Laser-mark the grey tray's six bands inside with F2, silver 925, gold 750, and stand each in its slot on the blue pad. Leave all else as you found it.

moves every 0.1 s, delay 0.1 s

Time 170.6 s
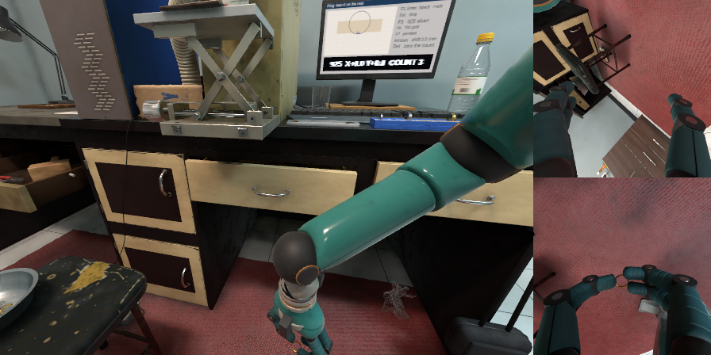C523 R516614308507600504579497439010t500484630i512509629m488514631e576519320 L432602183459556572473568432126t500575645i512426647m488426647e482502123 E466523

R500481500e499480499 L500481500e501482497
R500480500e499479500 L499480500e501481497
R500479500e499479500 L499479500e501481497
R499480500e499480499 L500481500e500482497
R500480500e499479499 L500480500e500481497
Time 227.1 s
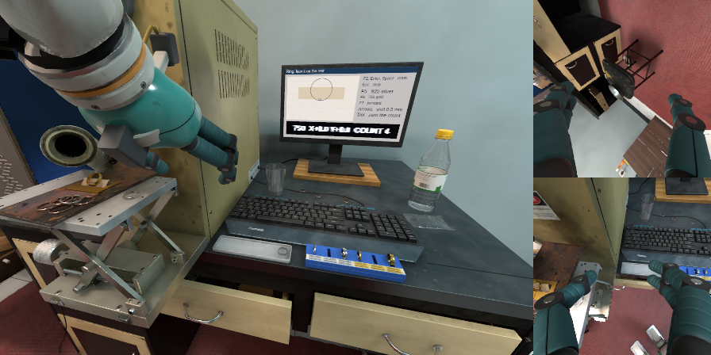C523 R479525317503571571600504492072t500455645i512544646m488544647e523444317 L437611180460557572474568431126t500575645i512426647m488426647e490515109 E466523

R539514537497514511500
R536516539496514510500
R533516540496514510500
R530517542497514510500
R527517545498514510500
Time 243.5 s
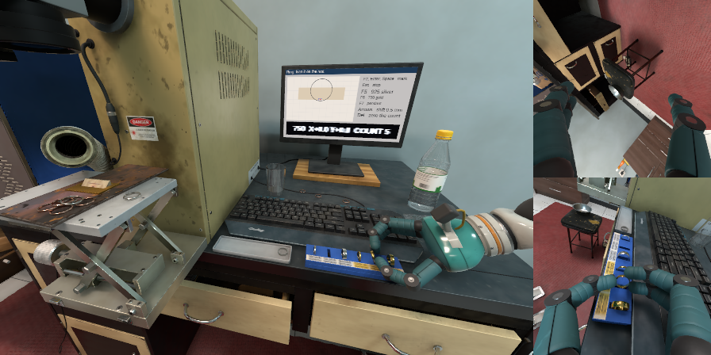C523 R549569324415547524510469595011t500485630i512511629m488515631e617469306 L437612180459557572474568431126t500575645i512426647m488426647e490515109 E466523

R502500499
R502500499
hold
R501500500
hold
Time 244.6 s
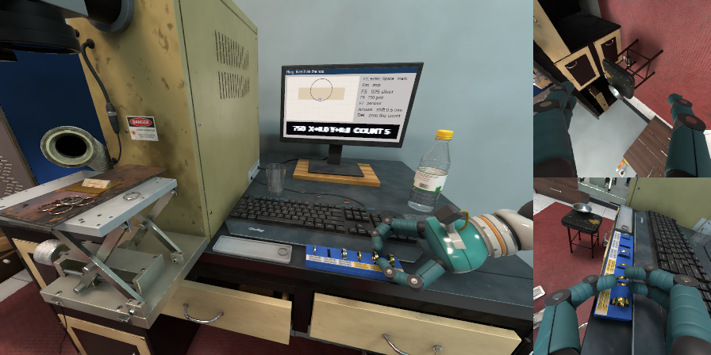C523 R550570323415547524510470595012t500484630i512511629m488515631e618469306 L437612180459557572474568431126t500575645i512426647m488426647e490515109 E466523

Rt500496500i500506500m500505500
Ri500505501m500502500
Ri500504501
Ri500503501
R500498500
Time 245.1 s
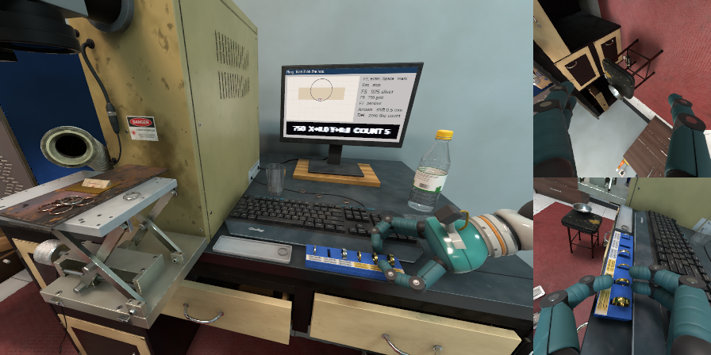C523 R550570323415547524510470595020t500480630i512516630m488519631e617469306 L437612180459557572474568431126t500575645i512426647m488426647e490515109 E466523

R501494500
R502490500t500501500
R503487499
R504487499
R505487499
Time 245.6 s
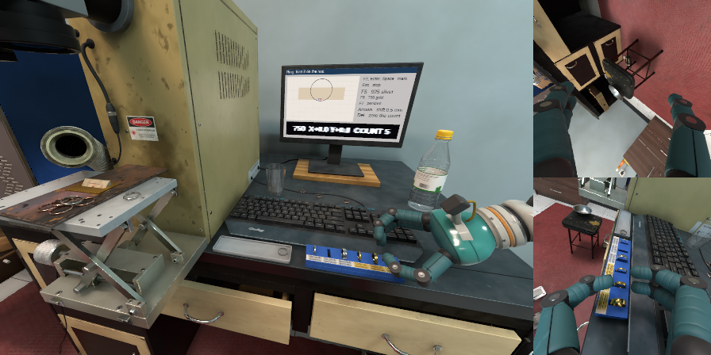C523 R551565323415548524510469595021t500481630i512518630m488519631e619465304 L437611180459557572474568431126t500575645i512426647m488426647e490515109 E466523

R504490499
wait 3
R500500500
hold
hold
R497497507497505501500t500491500i500508500m500508499
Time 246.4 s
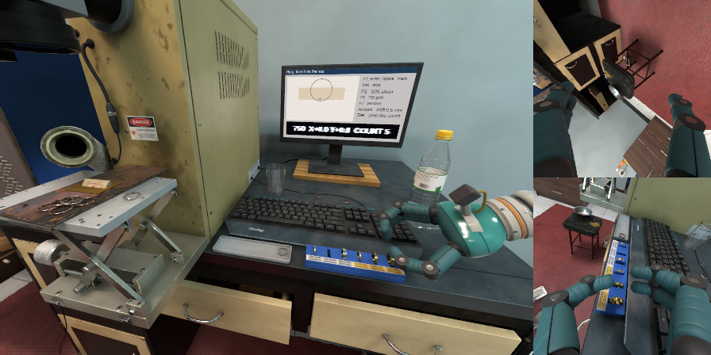C523 R553562323415547524510470595020t500481630i512518630m488519631e621461302 L437612180459557572474568431126t500575645i512426647m488426647e490515109 E466523

R493494513495511503500t500484502i500517504m500516503
R491492517493514504500t500482509i500524516m500524515
R490491518493515504500t500480515i500518514m500517514
R489490520493516504500i500509509
R490491519492517504500i500505503m500505503
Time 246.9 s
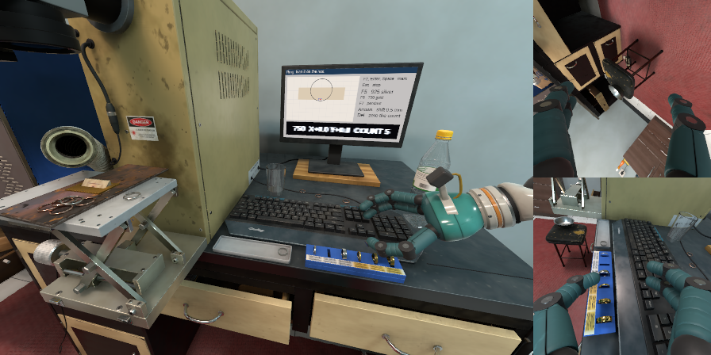C523 R548558331419546537532481593067t500458642i512542644m488542644e620461302 L437612180459557572474568431126t500575645i512426647m488426647e490515109 E466523

R490491519492516504500m500504502
R491491518492516504500
R492492517492516503500t500500499
R493494516492516503500
R493494516492516504500t500499500
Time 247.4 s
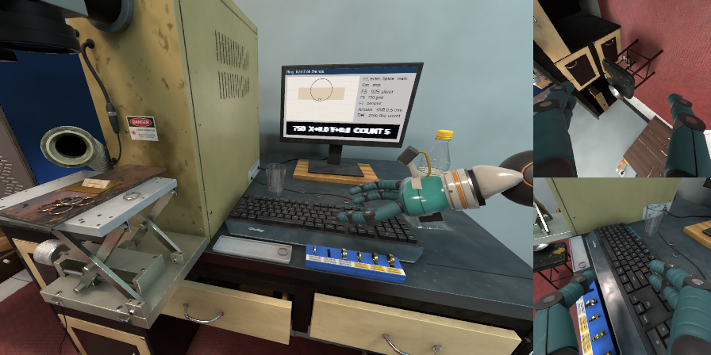C523 R544553342430548554560498580075t500454645i512546646m488546647e620459303 L437612180459557572474568431126t500575645i512426647m488426647e490515109 E466523

R495496514491516503500
R496497513491516503500
R497497512491515503500
R498498511490515503500
R499499510490515503500
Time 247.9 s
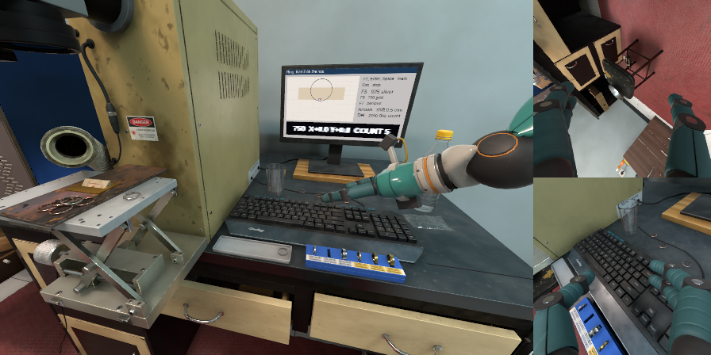C523 R542551349445554563581514558076t500453645i512546646m488546647e618459305 L437612180459557572474568431126t500575645i512426647m488426647e490515109 E466523

R499500509490515502500e493498507
R499500509490515502500e492497508
R499501508489515502500
R499501506489515502500
R497499505490515503500
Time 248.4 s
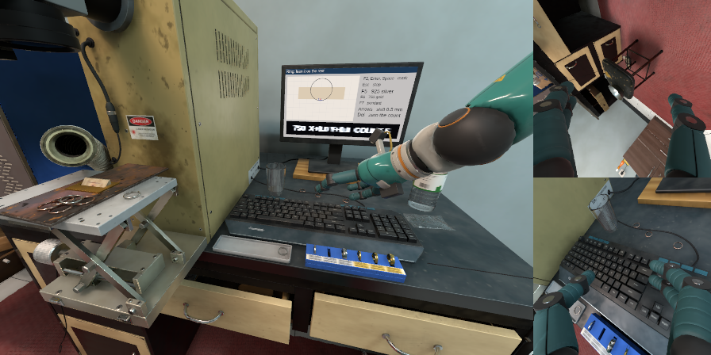C523 R541552354461565565592527528076t500453645i512546646m488546647e614458308 L437611180460557572474568431126t500575645i512426647m488426647e490515109 E466523

R495500503489515503500
R493500501489515502500
R490499498489515502500
R486498494489514502500
R483497490488514501500
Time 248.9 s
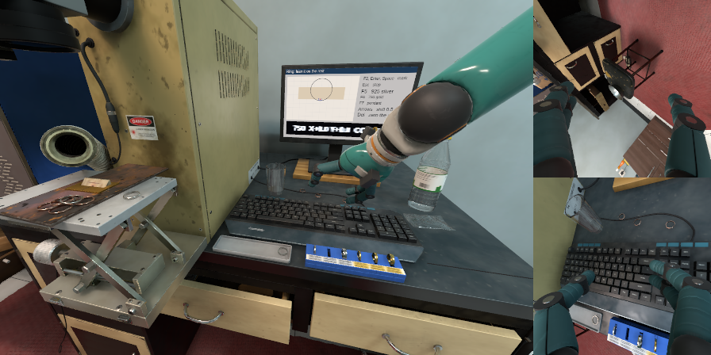C523 R538552354475577559594534495076t500453645i512546646m488546647e609457312 L437611180459557572474568431126t500575645i512426647m488426647e490515109 E466523

R481498487488514501500
R481499484488514501500
R483500482488514501500
R486501482488514500500
R488503481488514500500
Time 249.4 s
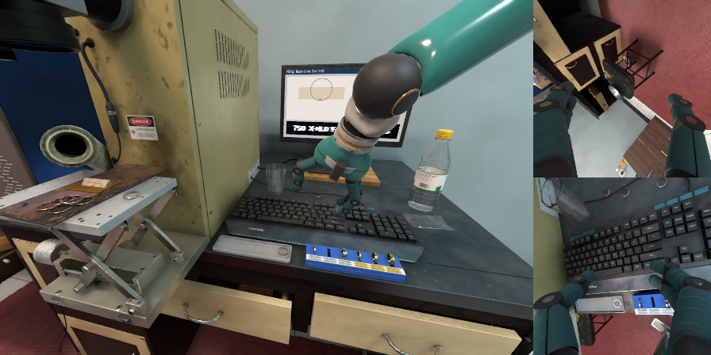C523 R529551345488588545588531463076t500453645i512546646m488546647e599458318 L437611180459557572474568431126t500575645i512426647m488426647e490515109 E466523

R488504481488513501500
R489505480487513501500
R491506479487513500500
R492506480488513500500
R492506480488514500500e486501506
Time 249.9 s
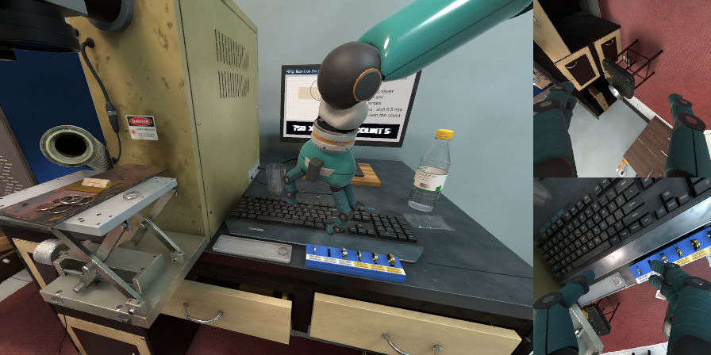C523 R523554334497597525575519436076t500453645i512546646m488546647e591460323 L437611180459557572474568431126t500575645i512426647m488426647e490515109 E466523

R493507479488514500500
R492507480488513500500
R491510482488512501500
R490514485490511501500
R490516491494506500500
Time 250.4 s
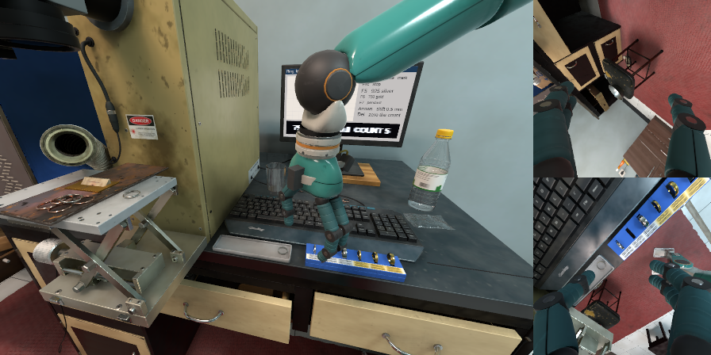C523 R513559321500600505557504418076t500453645i512546646m488546647e578464323 L430613178460557572473568432126t500575645i512426647m488426647e482516107 E466523

R492516498498502500500
R495511501
hold
hold
hold
hold
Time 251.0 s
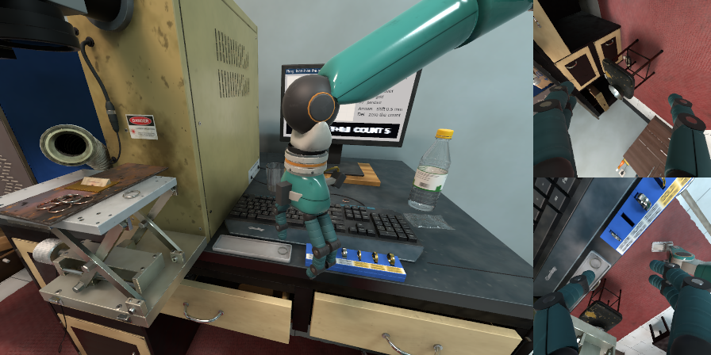C523 R509565319500600500552500415076t500453645i512546646m488546647e573468324 L430613178460557572473568432126t500575645i512426647m488426647e482516107 E466523

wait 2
R501505500
R502511501
R502515501
R501515501
R501511500
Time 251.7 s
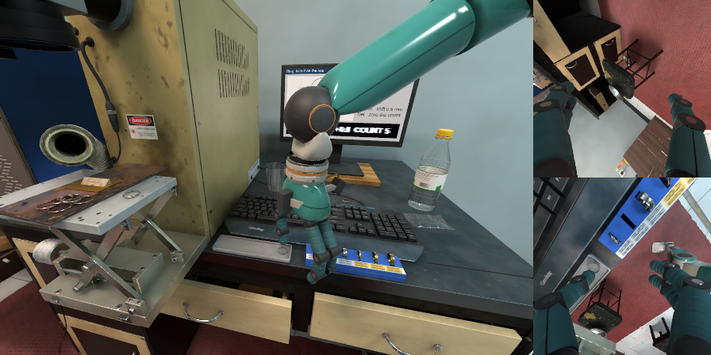C523 R510570319500600500552500415076t500453645i512546646m488546647e573470325 L430613178460557572473568432126t500575645i512426647m488426647e482516107 E466523

R500506500
R500504500
R500504500
hold
hold
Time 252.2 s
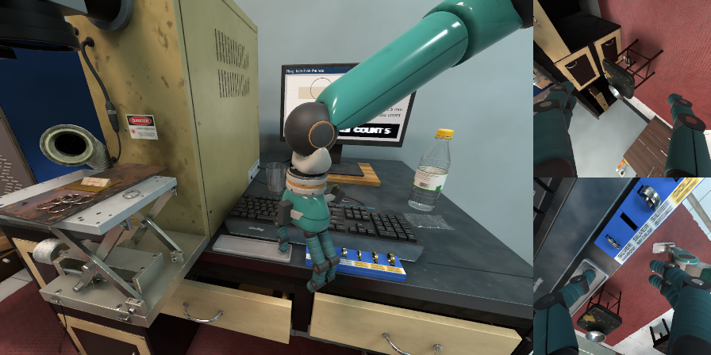C523 R510574319500600500552500415076t500453645i512546646m488546647e572473325 L430613178460557572473568432126t500575645i512426647m488426647e482516107 E466523

R500500500
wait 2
R496500500
R493500501
R491500501
R491500501
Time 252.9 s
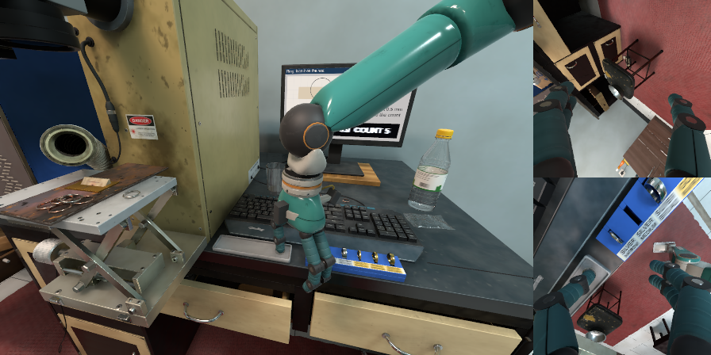C523 R508574319500600500552500415076t500453645i512546646m488546647e570473325 L430613178460557572473568432126t500575645i512426647m488426647e482516107 E466523

R491500501
R491500501
R490500501
R491499501
R495494501
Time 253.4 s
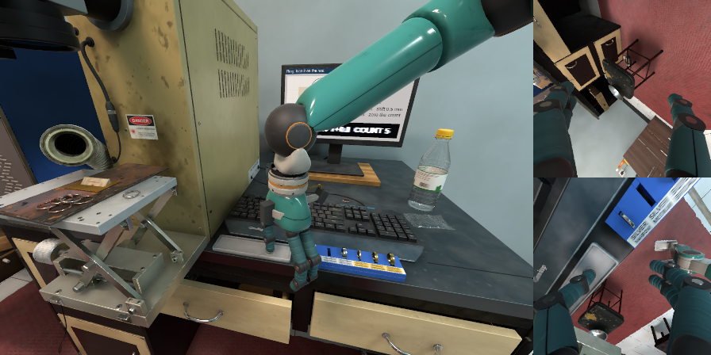C523 R503574320500600500552500415076t500453645i512546646m488546647e566475326 L430613178460557572473568432126t500575645i512426647m488426647e482516107 E466523

R499489501
R500492500
hold
hold
hold
R498499502501494499500t500507494i500491491m500492492e494496500
